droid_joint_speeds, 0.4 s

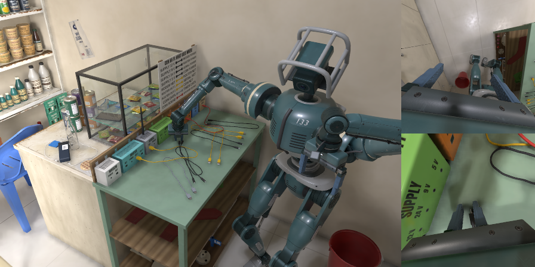R joints 22 95 -61 91 71 -66 132, 239 -647 798, -23 -35 -91, -84 54 1, 23. L joints -6 124 37 120 -47 95 -135, 307 281 1174, 0 0 -100, 0 -100 0, 110. Torso joints 389. Base. Camera 1037 673 1800, -50 -69 -53, -82 58 2

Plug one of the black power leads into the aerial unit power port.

[0.02, -0.03, 0.03, 0.06, -0.04, -0.08, 0.07, 0.79, 0.00, 0.00, 0.00, 0.00, 0.00, 0.00, 0.00, 0.00, 0.000, 0.000, 0.000, 0.000]
